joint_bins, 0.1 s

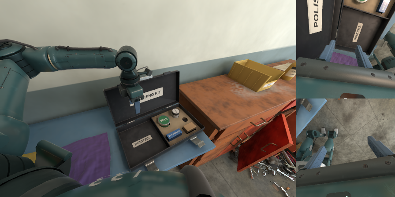R joints 112 76 -87 123 108 -107 35, 333 -320 292, 0 0 -100, 26 -97 0, 110. L joints 104 53 -99 119 98 -87 23, 395 198 200, 2 -2 -100, -67 -74 0, 54. Torso joints 435. Base. Head 20 41. Camera 108 29 530, 71 26 -66, 35 -94 0

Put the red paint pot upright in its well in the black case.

128 128 128 128 128 128 128 255 130 147 129 139 127 124 120 125 128 128 128 128 128 128
